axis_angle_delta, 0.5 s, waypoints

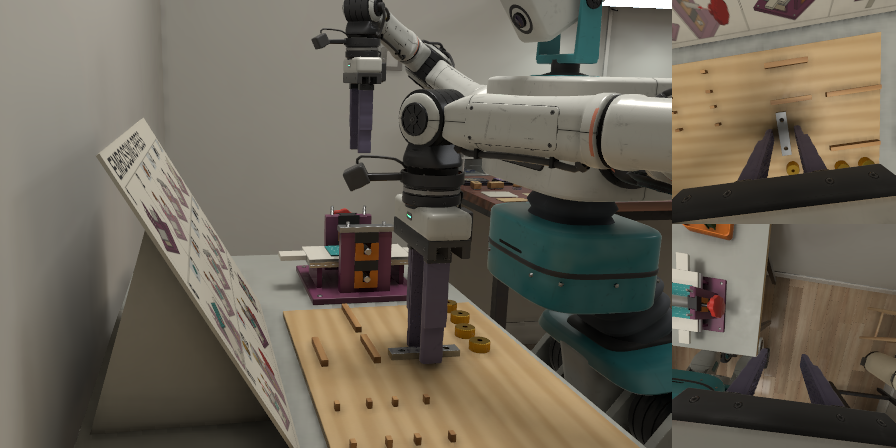R 313 -325 993, 0 0 -100, 1 -100 0, 60. L 363 269 822, 0 0 -100, 1 -100 0, 38. Base. Camera 602 976 1122, -18 -96 -21, -98 18 2

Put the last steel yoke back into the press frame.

right rotation: 0.50 -0.80 -0.34 0.1
left position: 0.0 0.0 1.1; rotation: -0.12 -0.98 -0.18 0.1; gripper: 0.0
base: 0.0 0.0 0.0
